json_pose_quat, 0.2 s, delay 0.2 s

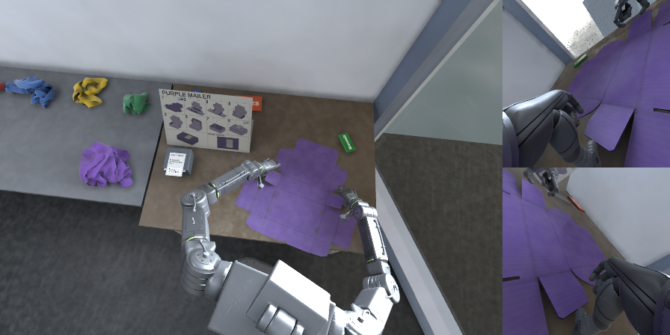R 585 -175 32, 9 6 -99, 81 58 11, 31, tips 10 9 91, 13 69 91, 5 37 62, -8 34 56, -18 33 50. L 585 174 31, 9 -5 -99, -81 57 -10, 31, tips 11 -9 91, 13 -69 91, 5 -37 62, -8 -34 56, -18 -33 50. Base. Camera 106 72 1374, 32 14 -94, 37 -93 -1
{"right": {"position": [0.585, -0.175, 0.032], "rotation": [0.026, 0.456, 0.888, 0.046], "gripper": 0.031, "thumb": [0.010, 0.009, 0.091], "index": [0.013, 0.069, 0.091], "middle": [0.005, 0.037, 0.062], "ring": [-0.008, 0.034, 0.056], "little": [-0.018, 0.033, 0.050]}, "left": {"position": [0.585, 0.174, 0.031], "rotation": [0.027, -0.460, 0.887, -0.044], "gripper": 0.031, "thumb": [0.011, -0.009, 0.091], "index": [0.013, -0.069, 0.091], "middle": [0.005, -0.037, 0.062], "ring": [-0.008, -0.034, 0.056], "little": [-0.018, -0.033, 0.050]}, "base": [0.000, 0.000, 0.000]}

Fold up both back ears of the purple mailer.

{"right": {"position": [0.585, -0.130, 0.070], "rotation": [0.025, 0.459, 0.887, 0.049], "gripper": 0.030, "thumb": [0.017, 0.010, 0.089], "index": [0.013, 0.069, 0.092], "middle": [0.005, 0.037, 0.063], "ring": [-0.008, 0.034, 0.055]}, "left": {"position": [0.586, 0.129, 0.069], "rotation": [0.026, -0.462, 0.885, -0.046], "gripper": 0.029, "thumb": [0.018, -0.010, 0.089], "index": [0.013, -0.069, 0.092], "middle": [0.005, -0.037, 0.063], "little": [-0.017, -0.033, 0.050]}}
